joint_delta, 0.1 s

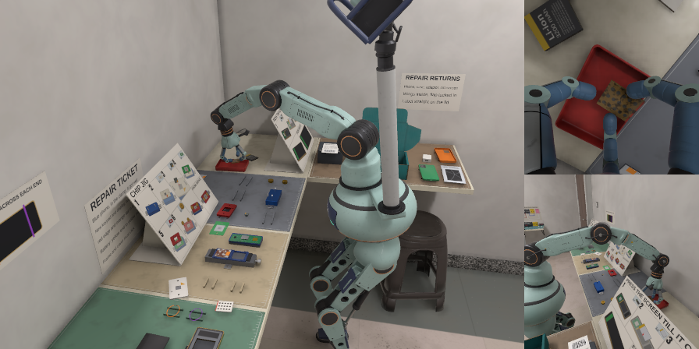R joints 39 60 54 -10 66 -113, 439 -457 44, -23 -12 -97, 19 97 -17, 42, tips 0 -29 132, 26 13 133, -26 13 133. Torso joints 270. Base. Camera 349 1400 897, -1 -89 -45, -100 3 -3

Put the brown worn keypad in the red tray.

R504522478500499496485t500500500i494499498m506499498
